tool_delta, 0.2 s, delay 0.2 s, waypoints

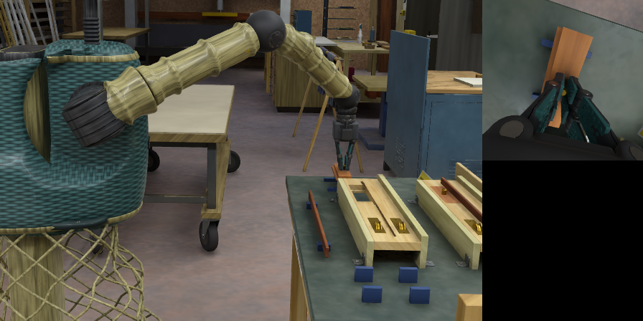R 355 540 2159, 1 100 1, 100 -1 -5, 8. Base. Camera 619, 0 24 97, 100 -2 0

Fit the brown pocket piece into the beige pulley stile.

R490501469500500525493 B500500500
